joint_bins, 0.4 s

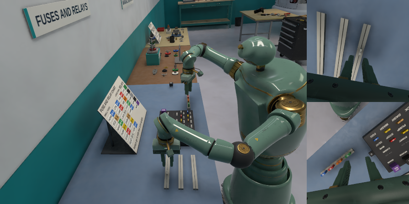R joints 131 60 -98 125 -109 116 62, 417 -250 152, 0 0 -100, 58 82 0, 38. L joints 92 34 -65 75 125 -132 -15, 617 251 65, -1 -1 -100, 99 -17 0, 22. Torso joints 214. Base. Camera 678 962 765, -3 -88 -48, -99 8 -8

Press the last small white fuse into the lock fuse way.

128 128 128 128 128 128 128 87 119 127 132 123 114 136 116 51 128 128 128 128
